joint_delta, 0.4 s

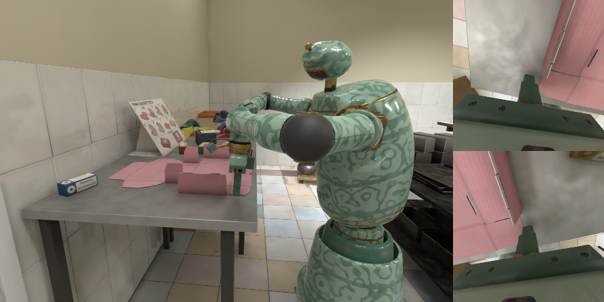R joints 120 49 -100 126 -122 105 44, 466 -198 826, 6 -5 -100, -1 -100 5, 0. L joints 117 57 -96 126 -125 108 34, 472 238 826, 6 5 -100, 0 -100 -5, 0. Torso joints 147. Base. Camera 427 942 1131, 10 -96 -25, -99 -11 0

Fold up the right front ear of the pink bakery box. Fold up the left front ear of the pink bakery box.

R487512490497487487493500 L482487497497489488518500 B500500500
